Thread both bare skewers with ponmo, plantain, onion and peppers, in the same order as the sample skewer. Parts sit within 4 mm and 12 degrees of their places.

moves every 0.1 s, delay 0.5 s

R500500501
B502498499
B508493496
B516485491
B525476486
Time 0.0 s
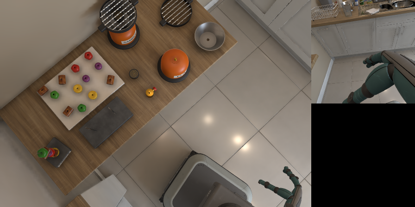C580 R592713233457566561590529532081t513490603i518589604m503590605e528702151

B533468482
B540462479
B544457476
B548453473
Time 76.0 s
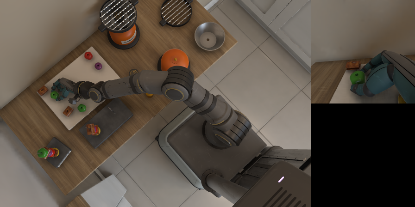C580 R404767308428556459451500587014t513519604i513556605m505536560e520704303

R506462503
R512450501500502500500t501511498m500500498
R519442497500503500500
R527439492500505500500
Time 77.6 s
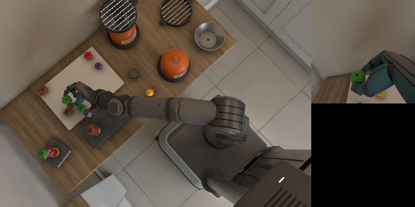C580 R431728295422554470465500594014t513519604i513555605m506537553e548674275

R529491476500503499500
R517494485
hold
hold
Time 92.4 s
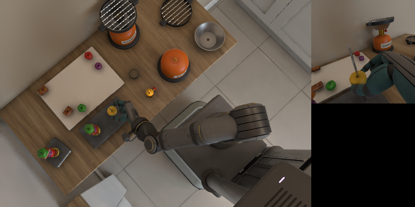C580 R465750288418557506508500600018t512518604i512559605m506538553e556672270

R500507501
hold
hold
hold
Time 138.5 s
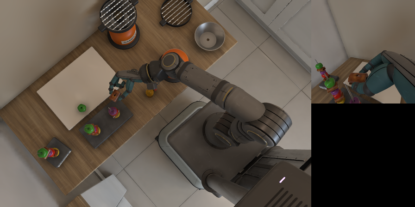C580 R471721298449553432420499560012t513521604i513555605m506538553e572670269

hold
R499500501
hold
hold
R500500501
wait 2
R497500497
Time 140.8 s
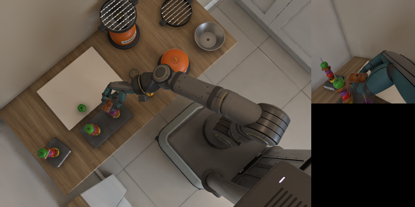C580 R465724290450553432419500559012t513521604i513555605m506538553e571670269

R500512501
R500515501
R500521501
R500527501
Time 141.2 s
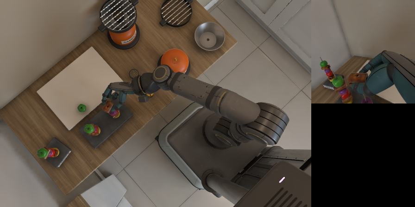C580 R465725290450553432419500559012t513521604i513555605m506538553e571670270

R501532501
R501535501
R501530501
R500524501
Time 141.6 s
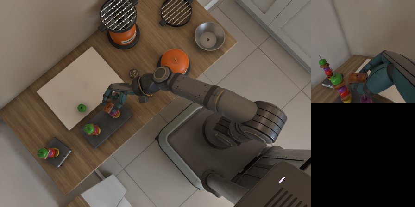C580 R465728290450553432419500559012t513521604i513555605m506538553e569670271

R500516501
R500510500
R500506500
hold
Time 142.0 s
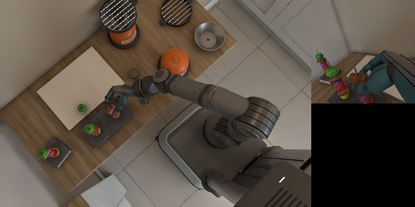C580 R465737290450553432419500559012t513521604i513555605m506538553e565670274

hold
hold
hold
Rt500506499i501494499
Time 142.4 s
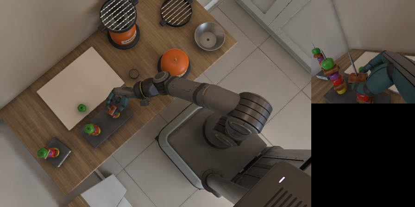C580 R465744290450553432419500559012t513521604i513555605m506538553e561671276

R500501501t500499500i500499500
R501500501i500501500
R501499502t500499500i500501500
R502495503500500499500t500498500i500502500
R503491506t500497500i500502500
R503483512t500492500i500510500m500499503
R501477519500499500500t500487500i500514500m500499506
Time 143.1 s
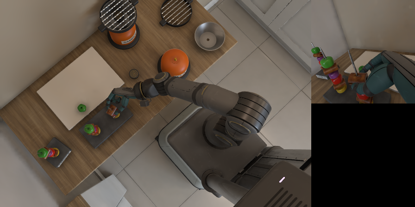C580 R465744289450553432419500559014t513520604i512556606m506538553e561671277

R490479529500497499500t500485500i500516499m500499506
R478488536501495499500t500491500m500500505
R465503537502494498500m500500504
R457517534503493498500
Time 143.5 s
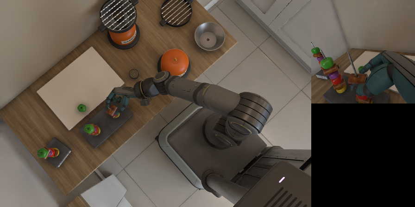C580 R465742291450554432419500559020t513516604i512560606m506537554e562671276

R452529526503493498500
R451537518503493499500
R454541510502494499500
R458541504502496500500
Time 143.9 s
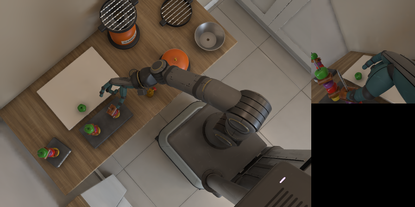C580 R461738300453554430417501556040t513503605i512576605m506536561e558672280

R467535500
R476527497501499500500
R486517497
hold
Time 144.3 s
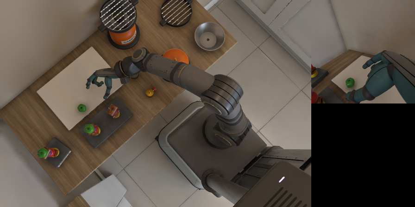C580 R448746306459557429413501550041t513503604i512576605m506536562e546677289

hold
hold
hold
hold
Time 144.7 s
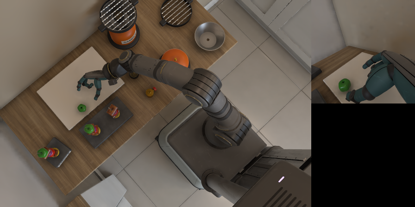C580 R438756306462558428412501547041t513503605i512576605m506536562e535685296

hold
R501499500
R502499500
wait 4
R495502491t500505500i500493500
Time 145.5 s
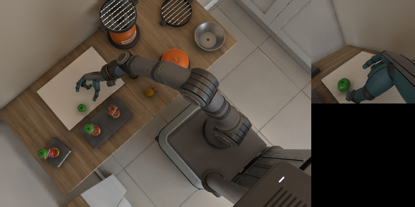C580 R437758306462558428412501547041t513503604i512576605m506536562e533686296

R490505482500500501500
R486510475t500505500i500494500
R486514474t500504500i500494500
R489517478i500495500
R491519483t500503500i500495500
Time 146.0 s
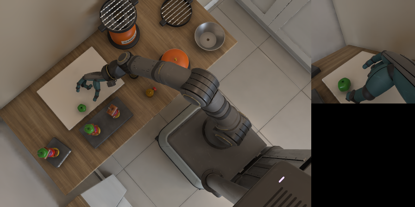C580 R438758306462558428412501547041t513503605i512576605m506536562e534686296

R494519488t500504500i500495500
R497516493t500504500i500496500
R499511497t500504500i500496500
Rt500504500i500496500
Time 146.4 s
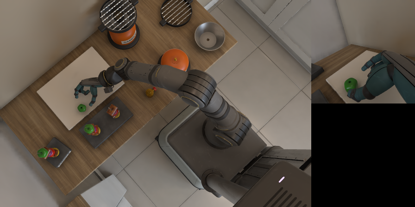C580 R434761299461558428412500547030t513509605i512567605m506536562e531688295

Rt500504500i500496500
Rt500505500i500496500
Rt500505500i500496500
Rt500501500i501500500
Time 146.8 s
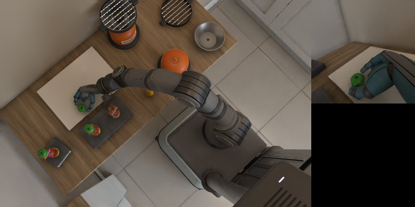C580 R432766295461558428412500547024t513513605i512562605m506536562e528690296

Rt500504499i501496499
Rt500508498i501492498m500500498
Rt500510498i501490498m500500497
hold
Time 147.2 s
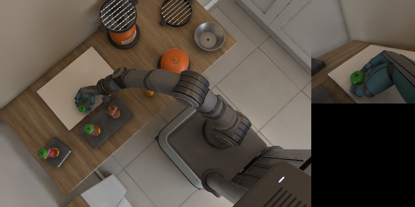C580 R431767295461558428412500547018t513517605i512558605m506536562e528690296

Rt501510498i501490498m500500497
Rt501511498i501490497
Rm500500497
R502494501
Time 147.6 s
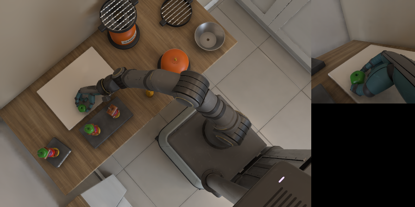C580 R432767295461558428412500547015t513519604i513557605m506536561e528690296

R504488501
R508476502m500500498
R512466503
R518455504
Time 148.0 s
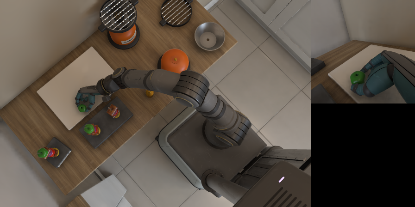C580 R432767295461558428412500547015t513519604i513556605m506536557e528690296

R523447504m500501498
R529443504
R534443505500501500500
R539445506
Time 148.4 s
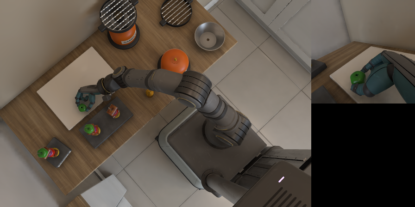C580 R433763295461558429412500548014t513519604i513556605m506536555e529689295

R543448506
R547452506499501500500
R550456507
R552461507499501500500
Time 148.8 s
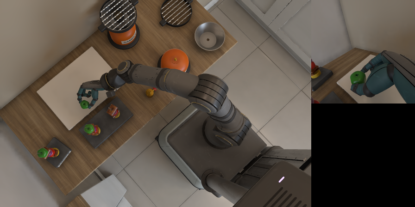C580 R439748296461558429412500548015t513519604i513556605m506537553e538681291

R551467506
R543475505
R533482504500500499500
R520489503
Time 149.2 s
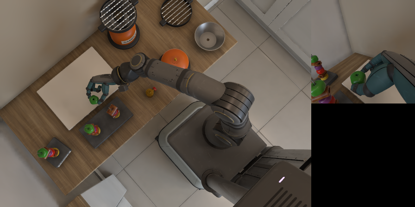C580 R452733298460558429413500549015t513519604i513556605m506537553e552673283

hold
hold
hold
hold
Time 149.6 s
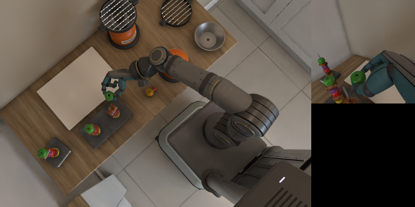C580 R467723299459558429413500550015t513519604i513556605m506537553e565670275

R497500496
R494500491
R490501484
R488501480
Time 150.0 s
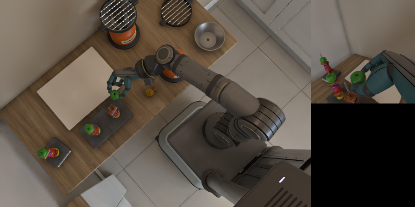C580 R470721299460558429413500550015t513519604i513556605m506537553e568670272

R487502479
R488503481
R491503485
R494504490
R497504495
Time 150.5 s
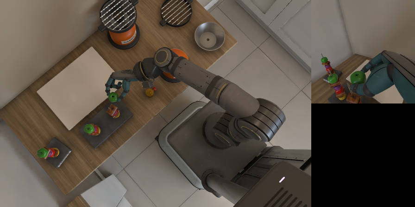C580 R468721296460558429413500550015t513519604i513556605m506537553e568670272

R499505498
R499505500
R500505501
R500505501
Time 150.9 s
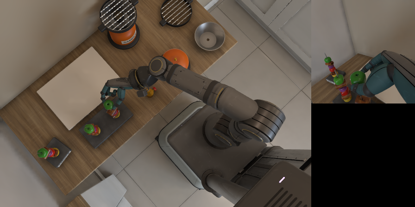C580 R465722290460558429413500550015t513519604i513556605m506537553e568670271

R500507501
R500508501
R500510501
R500512501
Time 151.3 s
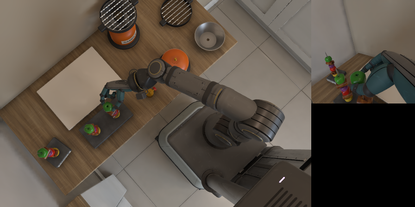C580 R464724290460558429413500550015t513519604i513556605m506537553e568670271

R501516501
R500522501
R500527501
R500526501
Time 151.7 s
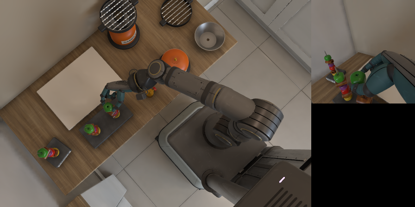C580 R464726290460558429413500550015t513519604i513556605m506537553e567670272

R500523501
R501516501
R500511501
hold
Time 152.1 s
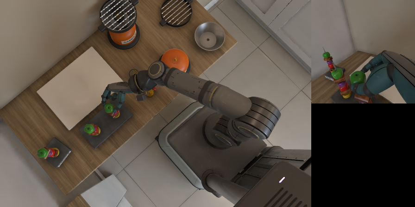C580 R464732290460558429413500550015t513519604i513556605m506537553e565670274

hold
hold
hold
R501500501t501509499i501493499
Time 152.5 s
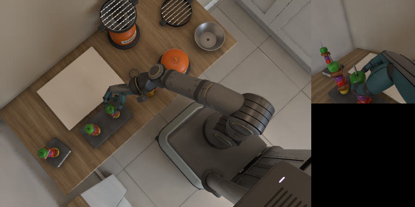C580 R464738290459558429413500550015t513519604i513556605m506537553e562671276

Rt500503500i500498500
Rt500499500i500501500
R501499501t500498500
R501495502t500498500i500501500
R502490503500500501500t500498500i500502500
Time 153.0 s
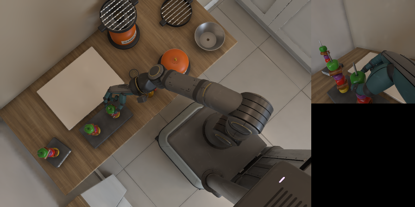C580 R464738290460558429413500550015t513519604i513556605m506537553e562671276

R505481506t500495500i500507500m500500501
R509474510t500490500i500512500m500499505
R515466517t500486500i500516500m500500505
R521461524t500486500i500516500m500500505
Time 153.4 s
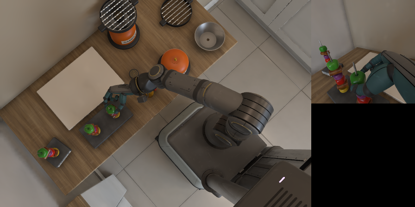C580 R464738290460558429413500550018t513517605i512558605m506537553e562671276

R525461529m499500505
R527464531
R523472528m500500503
R517480523
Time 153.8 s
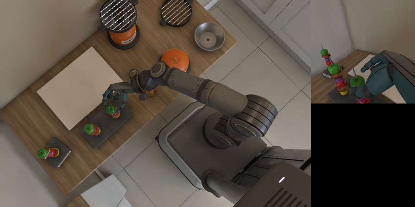C580 R466733291459558429413500550029t513510605i512567605m506537556e564670274

R510488514
hold
R502497504
hold
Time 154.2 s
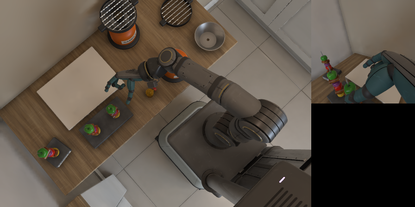C580 R473722299459558430413499550048t513498605i512580605m505537561e569670271

hold
hold
hold
hold
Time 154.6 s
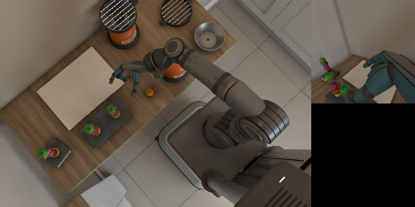C580 R476718304459558430413499550048t513498605i512580605m505537562e570670271

hold
hold
hold
hold
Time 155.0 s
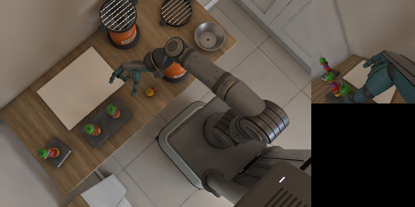C580 R477718304459558430413499550048t513498605i512580605m506537562e570670271

hold
hold
R500500501
hold
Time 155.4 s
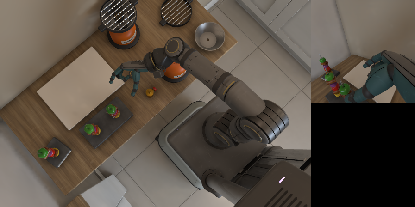C580 R477718304459558429413499550048t513498605i512580605m506537562e570670271

done
